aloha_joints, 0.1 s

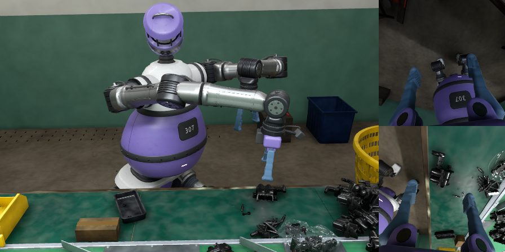R joints 109 4 -124 37 -53 91 -9, 649 -147 856, -6 -3 -100, 57 -82 0, 100. L joints 100 16 -80 93 -79 102 -101, 444 28 892, 0 0 -100, 0 -100 0, 100. Torso joints 37. Camera 1154 -986 1405, -65 65 -39, 71 70 -2
[1.746, 0.278, -1.404, 1.630, -1.386, 1.773, -1.756, 1.00, 1.894, 0.068, -2.165, 0.637, -0.931, 1.589, -0.151, 1.00, 0.037]

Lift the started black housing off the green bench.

[1.764, 0.274, -1.394, 1.617, -1.370, 1.787, -1.759, 1.00, 1.908, 0.061, -2.168, 0.619, -0.920, 1.610, -0.160, 1.00, 0.015]
